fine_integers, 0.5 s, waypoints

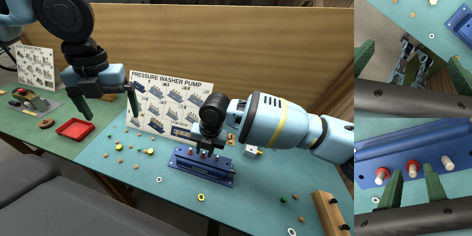R 456 27 108, 0 0 -100, 0 -100 0, 32. L 349 278 314, 0 0 -100, 43 -90 0, 110. Base. Camera 158 28 543, 69 25 -68, 34 -94 0
45567,2667,10846,-31401,62,3,3195,34904,27832,31386,30646,6898,-39,11000,0,0,0

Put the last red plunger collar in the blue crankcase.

49026,2478,19863,-29377,6954,4758,9326,34882,27857,31396,30646,6898,-35,11000,2,-9,0
